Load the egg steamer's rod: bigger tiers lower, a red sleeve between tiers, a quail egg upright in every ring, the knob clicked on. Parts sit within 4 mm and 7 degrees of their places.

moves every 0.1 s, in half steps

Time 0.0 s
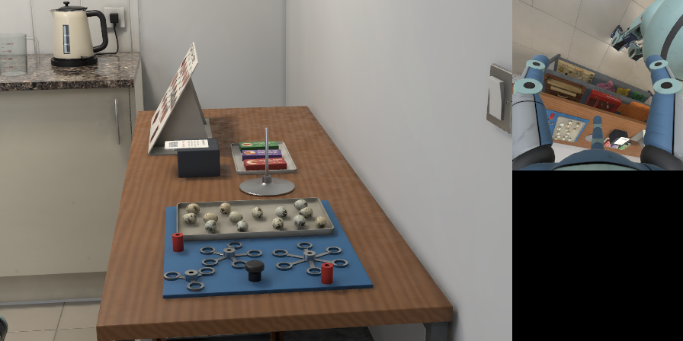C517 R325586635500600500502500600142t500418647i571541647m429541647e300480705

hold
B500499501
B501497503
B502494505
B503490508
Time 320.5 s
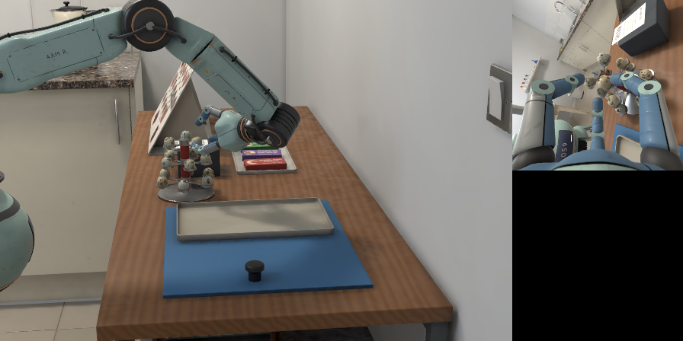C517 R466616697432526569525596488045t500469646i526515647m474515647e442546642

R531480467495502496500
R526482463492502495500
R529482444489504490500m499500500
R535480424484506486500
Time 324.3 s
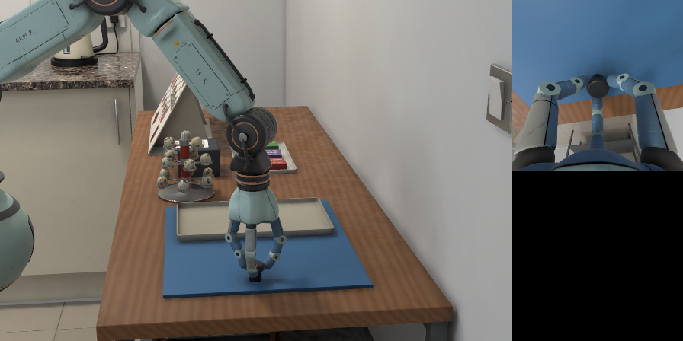C517 R493647582500600499580499440032t500476647i521513647m479512647e434525603

Rt500523487i471483480m530483480
Rt500534478i460476465m540477466
hold
Rt500532480i461477467
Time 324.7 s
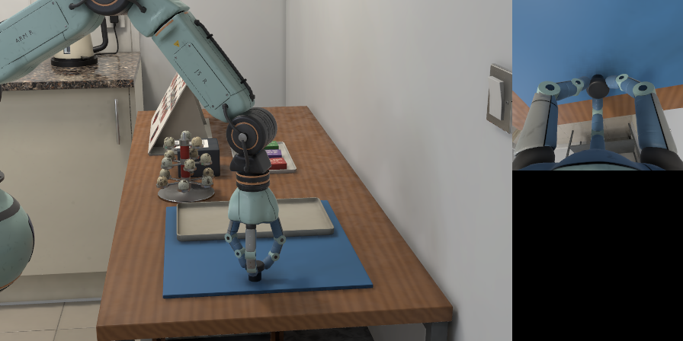C517 R493647582500600499580499440027t500479645i519511645m481511645e434525603

hold
R500496500
R500482500
R498464501
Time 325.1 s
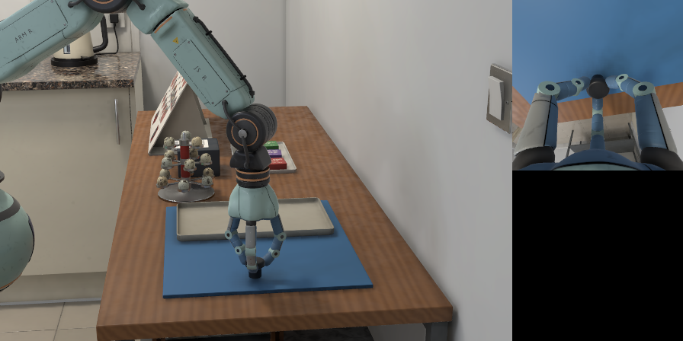C517 R493645582500600499580499440027t500479645i519511645m480511646e434524603

R496446509
R495436522501498502500
R486432546
R478434567
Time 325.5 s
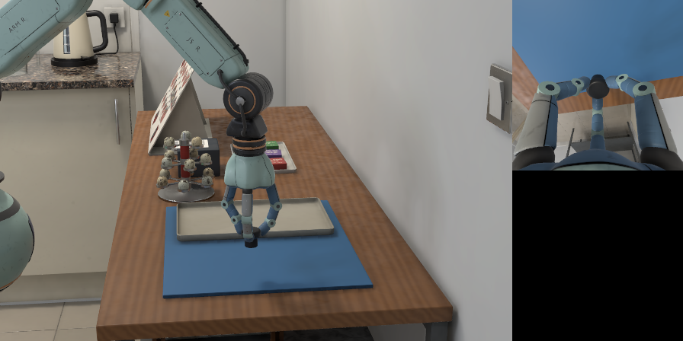C517 R491631589500600500580500441027t500479645i519511645m480511646e428515607

R468436590
R464438605501498502500
R463444615501496502500
R462450617
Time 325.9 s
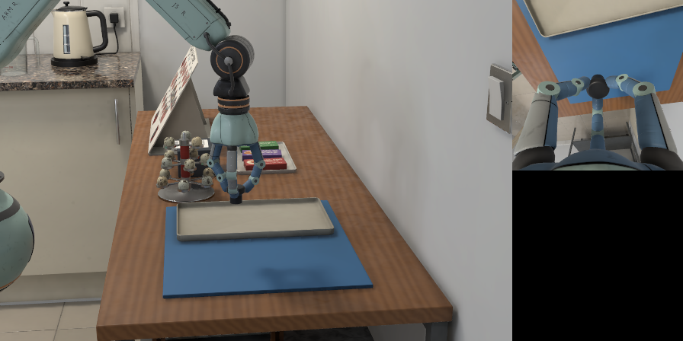C517 R484618612500600499581500442027t500479645i519511645m480511646e417503619

R460454618499498503500
R458456622
R458460622501498502500
R460464621503496501500
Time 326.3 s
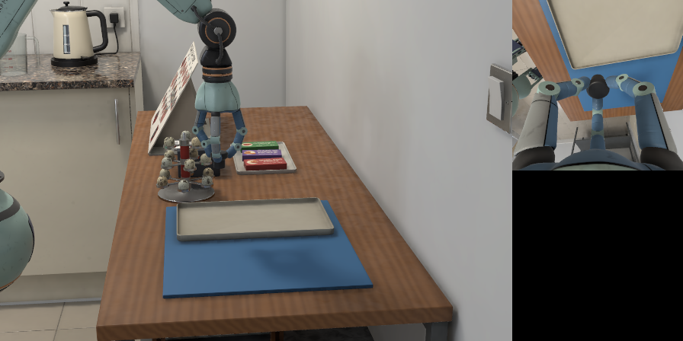C517 R475609639499600498582500443027t500479645i519511645m480511646e407496630

R460468621
R459468624501498502500
R459470624501498502500
R457472625
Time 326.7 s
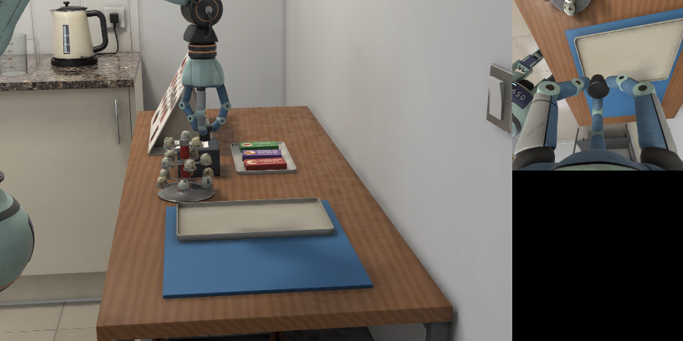C517 R466602666499600498583500445027t500479645i519511645m480511646e400493638

R459476624503498501500
R457480625
R459484624
R460488618502498499500
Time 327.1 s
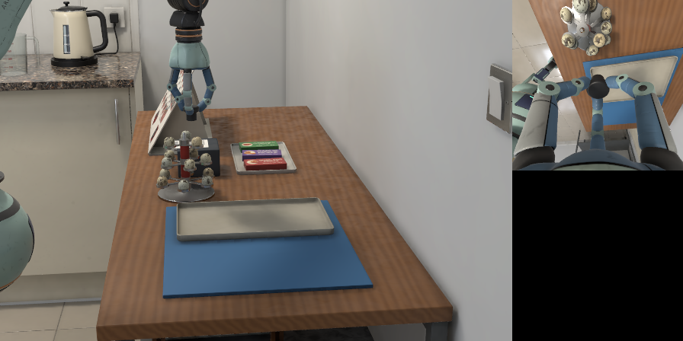C517 R458598693500600499584500445027t500479645i519511645m480511646e396494647

R467496598
R474506577
R484516550
R491522527
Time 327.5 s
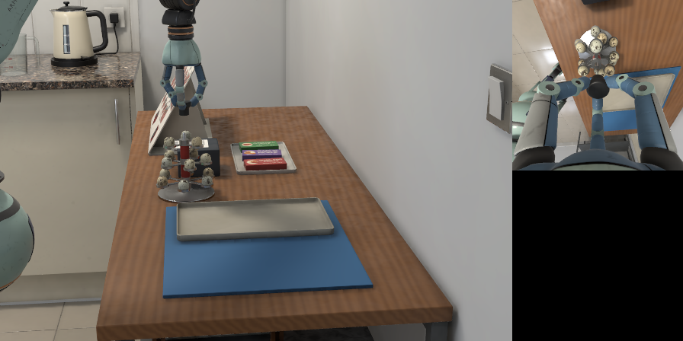C517 R453600708500600499584499446027t500479645i519511645m480511646e396498655

R497514511
R499504503
hold
Rt500531481i461478468m539477466
hold
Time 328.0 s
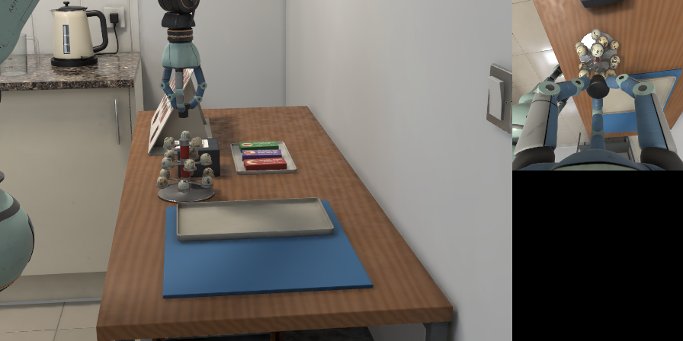C517 R452601709500600499584499446027t500479645i518511645m480511646e397499656

hold
hold
R500518500
R500536500
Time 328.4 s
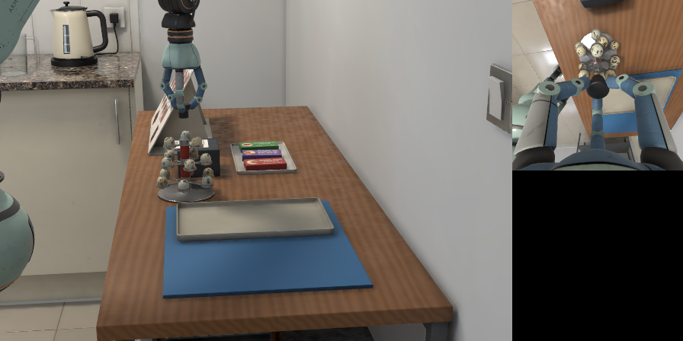C517 R453602709500600499584500446027t500479645i518511645m480511646e397499656

R500542500497500499500
R500536500
R499534498
R500528500
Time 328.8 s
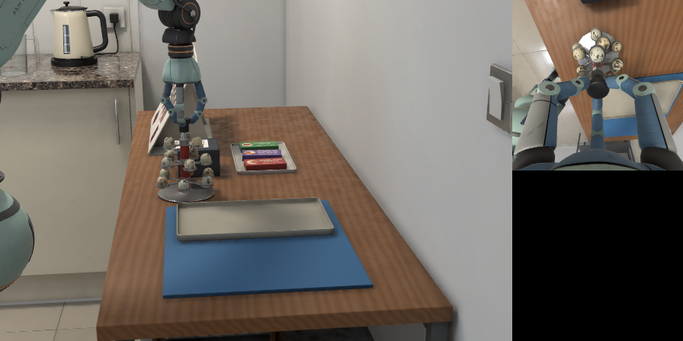C517 R453611709500600498584499446027t500479645i518511645m480511646e400502659

R500524500
R500524500
R500522500
R499524498
